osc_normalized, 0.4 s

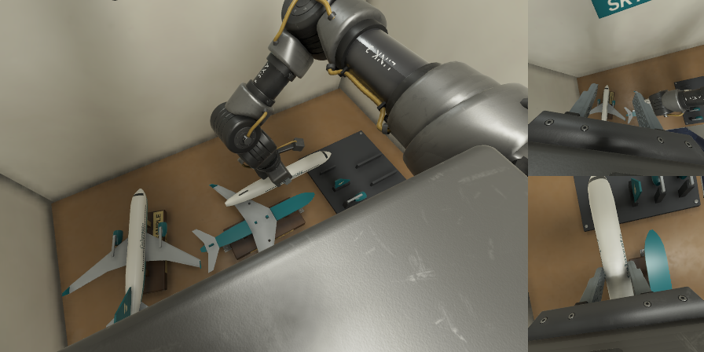R 412 -236 130, 2 -41 -91, -100 -6 1, 41. L 485 17 638, 50 5 -87, -37 -89 -26, 62. Base. Head -26 61. Camera 110 -30 765, 44 -21 -87, -44 -90 0

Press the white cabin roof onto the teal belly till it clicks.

[-0.360, 0.460, 0.011, 0.005, -0.014, -0.026, 0.98, 0.000, 0.000, 0.000, 0.000, 0.000, 0.000, -0.13, 0.000, 0.000, 0.000, 0.000, 0.000]
